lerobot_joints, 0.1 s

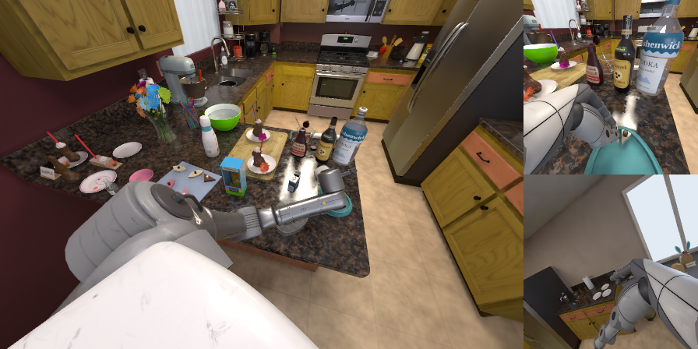R joints 15 100 48 132 -112 100 -52, 443 -396 667, 89 20 -42, 27 -95 13, 104, tips 9 -10 133, 25 112 135, 7 113 135, -11 113 131. L joints 27 14 -28 85 -16 -77 109, 744 204 86, 49 -25 -84, -46 -89 0, 1, tips 16 -37 134, 17 -61 136, 7 -48 75, -11 -44 66. Torso joints 915. Base. Head 43 45. Camera 114 53 700, 51 48 -71, 69 -73 0
{"right_j1.pos": 14.9, "right_j2.pos": 99.7, "right_j3.pos": 47.6, "right_j4.pos": 132.2, "right_j5.pos": -112.1, "right_j6.pos": 100.3, "right_j7.pos": -51.9, "right_grip.pos": 100, "right_thumb_x.pos": 8.8, "right_thumb_y.pos": -10.0, "right_thumb_z.pos": 133.1, "right_index_x.pos": 24.9, "right_index_y.pos": 112.2, "right_index_z.pos": 134.9, "right_middle_x.pos": 6.5, "right_middle_y.pos": 112.7, "right_middle_z.pos": 135.3, "right_ring_x.pos": -11.4, "right_ring_y.pos": 113.1, "right_ring_z.pos": 131.3, "left_j1.pos": 27.5, "left_j2.pos": 13.9, "left_j3.pos": -28.3, "left_j4.pos": 85.4, "left_j5.pos": -16.4, "left_j6.pos": -77.4, "left_j7.pos": 109.2, "left_grip.pos": 1, "left_thumb_x.pos": 16.3, "left_thumb_y.pos": -37.3, "left_thumb_z.pos": 134.4, "left_index_x.pos": 17.3, "left_index_y.pos": -61.2, "left_index_z.pos": 135.8, "left_middle_x.pos": 7.1, "left_middle_y.pos": -47.6, "left_middle_z.pos": 74.9, "left_ring_x.pos": -10.8, "left_ring_y.pos": -44.3, "left_ring_z.pos": 66.2, "t1.pos": 914.8, "forward.pos": 0.0, "left.pos": 0.0, "turn_left.pos": 0.0, "pan.pos": 43.4, "tilt.pos": 45.4}

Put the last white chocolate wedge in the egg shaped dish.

{"right_j1.pos": 14.9, "right_j2.pos": 99.7, "right_j3.pos": 47.7, "right_j4.pos": 132.2, "right_j5.pos": -112.0, "right_j6.pos": 100.4, "right_j7.pos": -51.9, "right_grip.pos": 100, "right_thumb_x.pos": 8.8, "right_thumb_y.pos": -9.9, "right_thumb_z.pos": 133.1, "right_index_x.pos": 24.9, "right_index_y.pos": 112.2, "right_index_z.pos": 134.9, "right_middle_x.pos": 6.5, "right_middle_y.pos": 112.7, "right_middle_z.pos": 135.4, "right_ring_x.pos": -11.4, "right_ring_y.pos": 113.1, "right_ring_z.pos": 131.4, "left_j1.pos": 28.3, "left_j2.pos": 14.2, "left_j3.pos": -28.5, "left_j4.pos": 81.8, "left_j5.pos": -15.7, "left_j6.pos": -73.5, "left_j7.pos": 109.6, "left_grip.pos": 0, "left_thumb_x.pos": 17.3, "left_thumb_y.pos": -42.3, "left_thumb_z.pos": 133.1, "left_index_x.pos": 18.1, "left_index_y.pos": -56.0, "left_index_z.pos": 134.2, "left_middle_x.pos": 7.1, "left_middle_y.pos": -47.5, "left_middle_z.pos": 74.7, "left_ring_x.pos": -10.8, "left_ring_y.pos": -43.9, "left_ring_z.pos": 66.9, "t1.pos": 914.1, "forward.pos": 0.0, "left.pos": -0.1, "turn_left.pos": 0.0, "pan.pos": 43.3, "tilt.pos": 45.4}
